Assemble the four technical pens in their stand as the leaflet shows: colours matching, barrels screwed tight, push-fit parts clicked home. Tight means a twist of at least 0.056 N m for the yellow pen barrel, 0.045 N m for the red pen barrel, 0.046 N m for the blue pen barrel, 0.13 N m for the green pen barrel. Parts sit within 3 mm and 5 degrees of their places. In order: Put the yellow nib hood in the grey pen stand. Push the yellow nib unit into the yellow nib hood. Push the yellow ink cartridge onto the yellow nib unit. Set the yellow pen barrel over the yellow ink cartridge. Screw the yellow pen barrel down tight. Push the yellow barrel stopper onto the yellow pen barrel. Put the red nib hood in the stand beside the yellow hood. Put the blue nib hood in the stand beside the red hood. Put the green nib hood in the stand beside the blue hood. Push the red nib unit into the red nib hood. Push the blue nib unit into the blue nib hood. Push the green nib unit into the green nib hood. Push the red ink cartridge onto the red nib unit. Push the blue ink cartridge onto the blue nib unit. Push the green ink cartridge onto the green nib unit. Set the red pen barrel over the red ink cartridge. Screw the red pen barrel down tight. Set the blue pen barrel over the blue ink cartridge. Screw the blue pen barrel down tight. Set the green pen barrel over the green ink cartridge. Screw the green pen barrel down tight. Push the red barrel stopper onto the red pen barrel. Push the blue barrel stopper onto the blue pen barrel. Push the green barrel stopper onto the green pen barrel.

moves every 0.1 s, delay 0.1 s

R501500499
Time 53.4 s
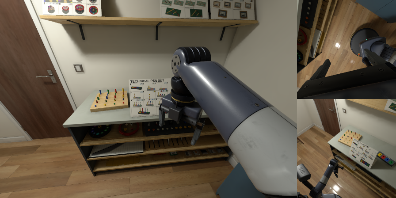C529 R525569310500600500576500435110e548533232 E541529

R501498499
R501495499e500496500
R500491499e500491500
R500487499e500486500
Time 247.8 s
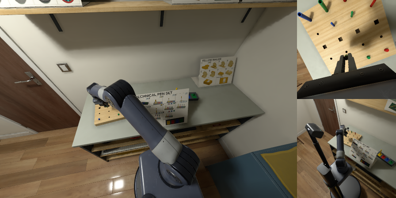C549 R413666371498599515599500516012e474570315 E491549

R519467504
R528470505
R539477508500501500500
R546486511
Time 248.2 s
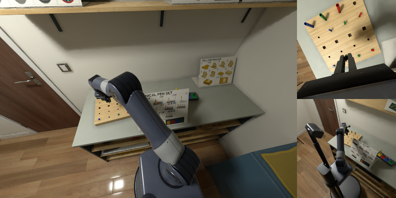C549 R423652373497599515599500516012e481560313 E491549

R551493512
R553497512
R554499512500501500500
R555500512
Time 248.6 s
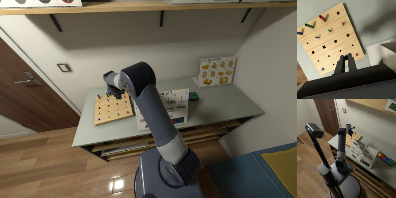C549 R445650379497599515599500515012e493551313 E491549

R555499512500501499500
R554499512500501499500
R554499512
R554499512500501500500
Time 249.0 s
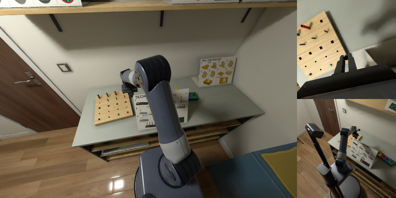C549 R466650385498599515599500514012e504545315 E491549

R553499512
R554499512
R555500512500501499500
R554500512
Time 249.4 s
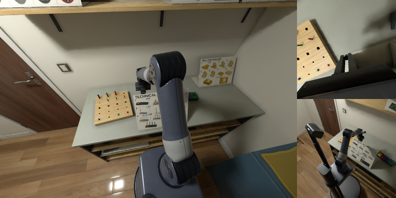C549 R492650391497599515599501513012e515543317 E491549

R553499512501501500500
R553499512501501500500
R554499512500501499500
R553499512
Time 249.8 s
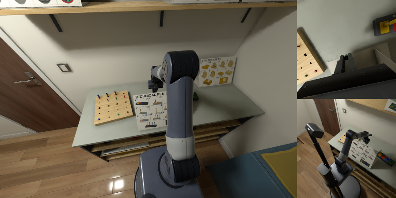C549 R516650397498599516599500512012e526543319 E491549

R553499512500501500500
R554500512
R553499512500501499500
R553499512
